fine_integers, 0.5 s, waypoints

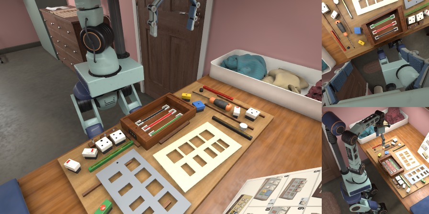R 320 162 1112, -7 -3 -100, -2 -100 3, 138. Base. Camera 802 -225 1278, -65 45 -61, 58 82 -1
32011,16221,111185,31077,-281,-1110,13800,0,0,0

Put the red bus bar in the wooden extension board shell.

33536,24984,110939,31108,221,-866,8894,17,15,-2
